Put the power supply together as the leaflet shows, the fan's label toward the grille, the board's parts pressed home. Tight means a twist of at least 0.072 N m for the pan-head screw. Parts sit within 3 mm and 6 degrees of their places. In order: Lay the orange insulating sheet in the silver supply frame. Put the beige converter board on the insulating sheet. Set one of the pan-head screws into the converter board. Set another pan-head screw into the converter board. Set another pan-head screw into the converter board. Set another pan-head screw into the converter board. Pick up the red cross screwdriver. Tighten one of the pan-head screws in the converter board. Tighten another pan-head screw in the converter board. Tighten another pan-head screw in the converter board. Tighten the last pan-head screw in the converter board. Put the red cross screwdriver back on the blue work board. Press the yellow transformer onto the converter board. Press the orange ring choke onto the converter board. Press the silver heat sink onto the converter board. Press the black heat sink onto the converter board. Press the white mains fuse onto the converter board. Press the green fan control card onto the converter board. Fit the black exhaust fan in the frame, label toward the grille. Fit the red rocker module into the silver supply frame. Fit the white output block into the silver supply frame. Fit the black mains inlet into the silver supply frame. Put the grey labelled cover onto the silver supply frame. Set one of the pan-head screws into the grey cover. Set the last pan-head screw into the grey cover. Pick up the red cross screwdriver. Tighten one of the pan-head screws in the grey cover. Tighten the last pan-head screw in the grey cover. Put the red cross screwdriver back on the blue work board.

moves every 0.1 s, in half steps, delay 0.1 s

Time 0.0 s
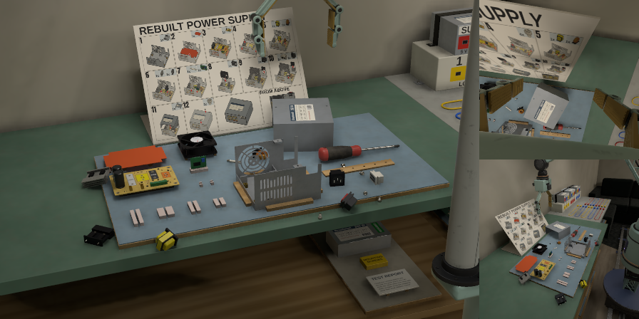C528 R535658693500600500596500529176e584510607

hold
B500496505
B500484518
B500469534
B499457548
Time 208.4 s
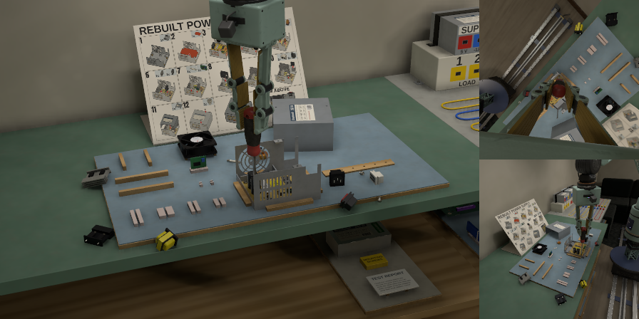C528 R506653581501600499432502573030e619543569

R498504501500582500500
R499504503501580502500
R499504503501580502500
R499504503501582502500
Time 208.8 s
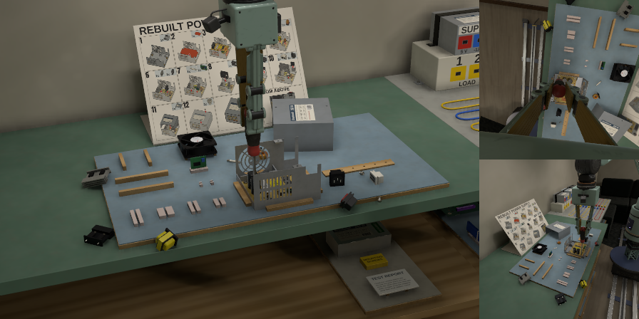C528 R506653581501600498486502599030e619542569

R499504503501582502500
R501504502501580502500
R501504502501580502500
R499504503501582502500
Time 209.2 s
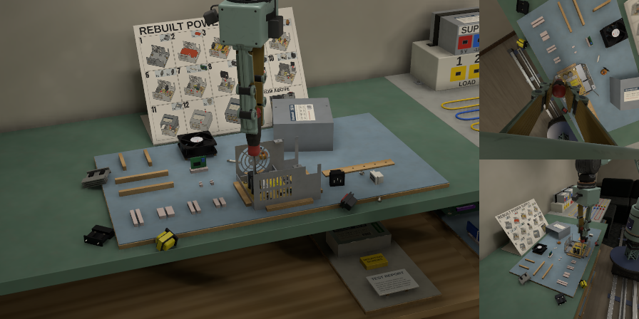C528 R506653582500600498546502589030e620541569

R501504502501582502500
R501504502501582502500
R501504502501582502500
R500504500501580502500
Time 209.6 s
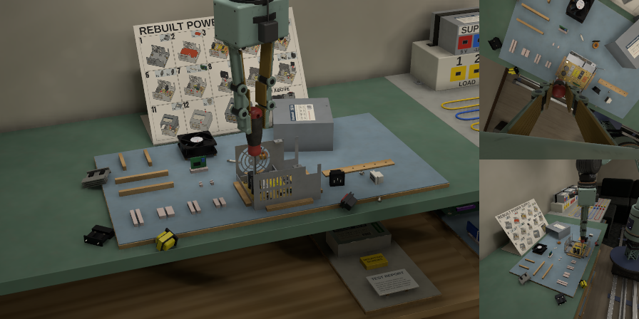C528 R507653582499600499589501546030e621540569

R500504500501580502500
R500504500501580502500
R500504500501580502500
R500504500503582501500
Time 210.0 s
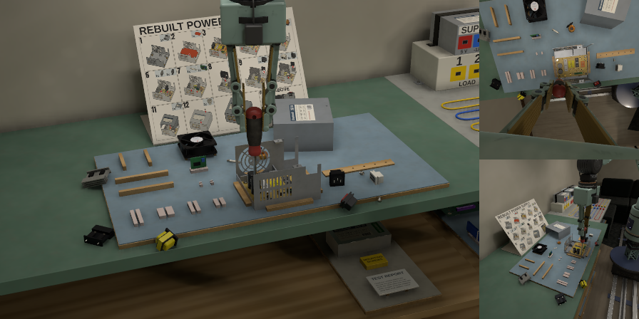C528 R507653582499600499599501487030e621539569

R500504500503582501500
R500504500501580502500
R500504500501580502500
R499504498503582501500
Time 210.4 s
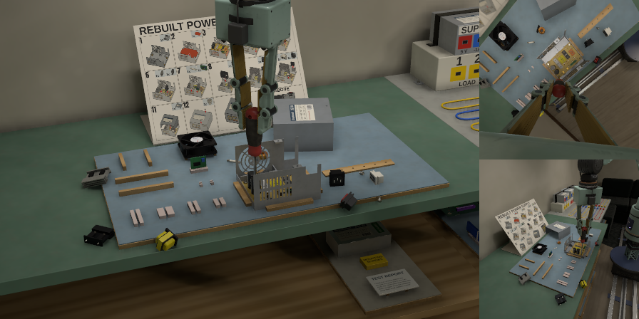C528 R507653581499600500574501433030e621539568

R499504498502582499500
R500500500503568501500
R500494500501538502500
R500488500503508501500
